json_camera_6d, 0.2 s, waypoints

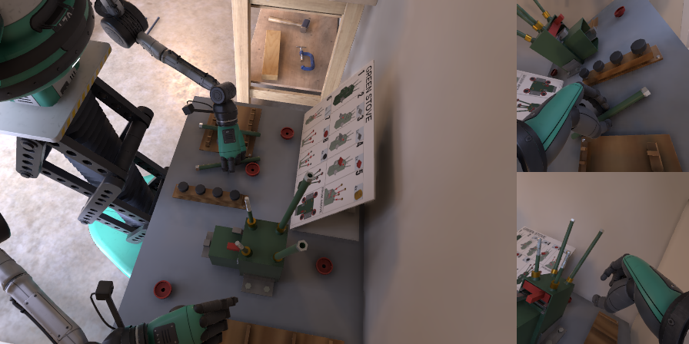R -65 244 611, 65 -2 76, 70 -37 -61, 20, tips 15 23 124, 15 71 125, 7 43 74, -10 40 66, -21 39 60. L -95 -29 1012, -2 49 87, -19 -86 47, 19, tips 15 -30 124, 24 -64 125, 6 -64 125, -10 -40 66, -22 -39 60. Base. Camera 883, 2 -49 -87
{"right": {"position": [-0.065, 0.244, 0.611], "rotation": [-0.294, -0.927, 0.231, 0.703, -0.374, -0.606], "gripper": 0.020, "thumb": [0.015, 0.023, 0.124], "index": [0.015, 0.071, 0.125], "middle": [0.007, 0.043, 0.074], "ring": [-0.010, 0.040, 0.066], "little": [-0.021, 0.039, 0.060]}, "left": {"position": [-0.095, -0.029, 1.012], "rotation": [-0.982, 0.152, -0.112, -0.187, -0.860, 0.474], "gripper": 0.019, "thumb": [0.015, -0.030, 0.124], "index": [0.024, -0.064, 0.125], "middle": [0.006, -0.064, 0.125], "ring": [-0.010, -0.040, 0.066], "little": [-0.022, -0.039, 0.060]}, "base": [0.000, 0.000, 0.000]}

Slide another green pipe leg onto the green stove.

{"right": {"position": [-0.065, 0.244, 0.611], "rotation": [-0.294, -0.927, 0.231, 0.703, -0.374, -0.605], "gripper": 0.020, "thumb": [0.015, 0.023, 0.124], "index": [0.015, 0.071, 0.125], "middle": [0.006, 0.044, 0.074], "ring": [-0.010, 0.040, 0.066], "little": [-0.021, 0.039, 0.060]}, "left": {"position": [-0.095, -0.028, 1.012], "rotation": [-0.982, 0.152, -0.112, -0.187, -0.861, 0.474], "gripper": 0.010, "thumb": [0.015, -0.035, 0.124], "index": [0.024, -0.059, 0.125], "middle": [0.006, -0.059, 0.125], "ring": [-0.010, -0.041, 0.066], "little": [-0.022, -0.039, 0.060]}, "base": [0.000, 0.000, 0.000]}
